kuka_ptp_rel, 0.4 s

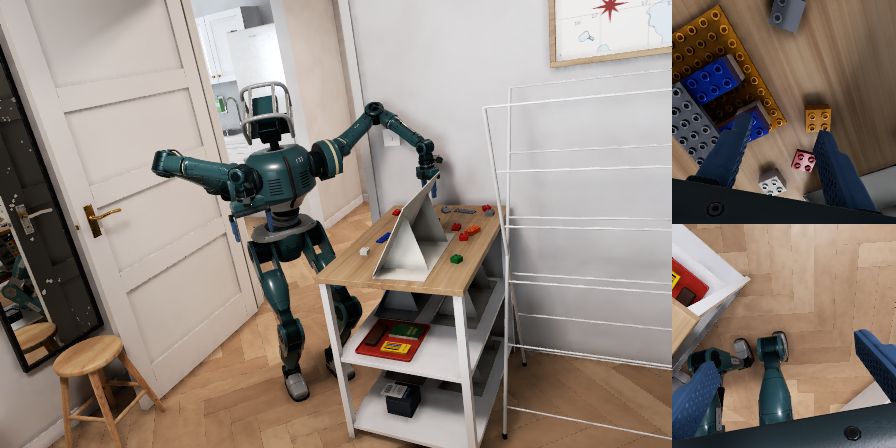R joints -36 132 42 111 -60 77 -135, 409 -255 997, 0 0 -100, 0 -100 0, 110. L joints 21 121 -53 104 117 -58 75, 255 580 877, 0 -1 -100, 100 -1 0, 52. Torso joints 319. Base. Camera 1990 -620 1531, -87 37 -33, 44 88 -17

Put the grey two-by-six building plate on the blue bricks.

L: PTP_REL {A1 -0.34, A2 -11.62, A3 7.03, A4 -17.02, A5 -5.16, A6 -10.08, A7 -33.95}
